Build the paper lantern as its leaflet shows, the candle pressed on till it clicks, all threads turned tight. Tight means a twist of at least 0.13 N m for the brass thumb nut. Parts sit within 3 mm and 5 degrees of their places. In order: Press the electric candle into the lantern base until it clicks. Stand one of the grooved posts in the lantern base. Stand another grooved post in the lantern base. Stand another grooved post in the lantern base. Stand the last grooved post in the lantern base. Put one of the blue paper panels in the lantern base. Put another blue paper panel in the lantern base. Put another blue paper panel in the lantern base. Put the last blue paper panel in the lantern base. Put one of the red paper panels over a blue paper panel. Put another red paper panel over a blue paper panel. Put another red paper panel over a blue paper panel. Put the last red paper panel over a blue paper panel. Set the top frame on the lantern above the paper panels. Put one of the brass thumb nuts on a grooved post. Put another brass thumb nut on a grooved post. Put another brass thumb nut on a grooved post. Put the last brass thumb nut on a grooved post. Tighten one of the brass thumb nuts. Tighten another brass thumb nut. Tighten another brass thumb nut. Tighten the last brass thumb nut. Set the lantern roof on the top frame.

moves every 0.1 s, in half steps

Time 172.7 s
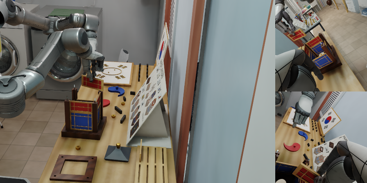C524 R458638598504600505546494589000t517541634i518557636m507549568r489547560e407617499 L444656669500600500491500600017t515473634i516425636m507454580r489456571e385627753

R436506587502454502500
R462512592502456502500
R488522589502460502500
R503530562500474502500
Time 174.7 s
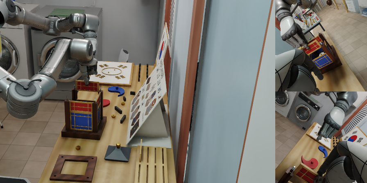C524 R451654622502599510514490599000t517541634i518557636m507549568r489547560e413626514 L444656669500600500491500600017t515473634i516425636m507454580r489456571e385627753

R496518498
R496534498
R498542498
R498544500
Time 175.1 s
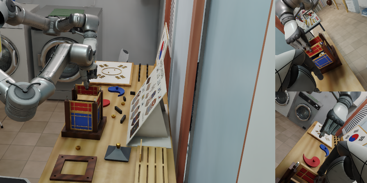C524 R451660622502599510514490599000t517541634i518557636m507549568r489547560e411629514 L444656669500600500491500600017t515473634i516425636m507454580r489456571e385627753

R498536500
R498522498
R498510498
R498504498
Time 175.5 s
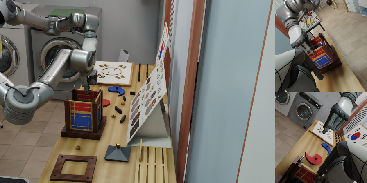C524 R451665622502599510514490599000t517541634i518557636m507549568r489547560e410632515 L444656669500600500491500600017t515473634i516425636m507454580r489456571e385627753

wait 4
R498504498
hold
hold
Rt501509497i501492497
R498502498t500503499i500497499
Rt500499500i500501500
R498500498
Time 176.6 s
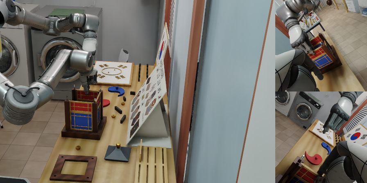C524 R451665621502599510514490599000t517540634i518558636m507549568r489547560e410632514 L444656669500600500491500600017t515473634i516425636m507454580r489456571e385627753

R498486498t500499500i500501500
R502468496500502500500t500499500
R519460475500516500500t500497500i500503500
R540462450500530502500t499494500i499508499m500499503r500499503
